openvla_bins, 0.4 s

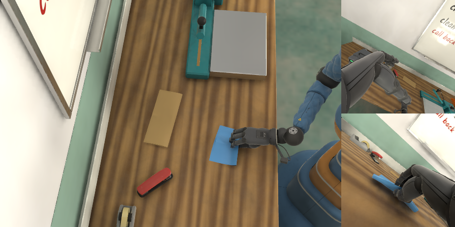R 255 124 1608, -59 31 75, -80 -34 -49, 4, tips 17 40 122, 25 59 124, 6 60 124, -14 59 122. L 462 117 917, -33 -49 81, 90 -43 10, 96, tips 17 13 122, 29 -106 123, 6 -107 125, -18 -107 121. Camera 1515, -2 -46 -89

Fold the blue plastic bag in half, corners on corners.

133 129 129 123 178 103 137 128 115 129 128 136 128 128 136 128 127 136 127 128 128 128 128 128 128 255 128 128 128 128 128 128 128 128 128 128 128 128
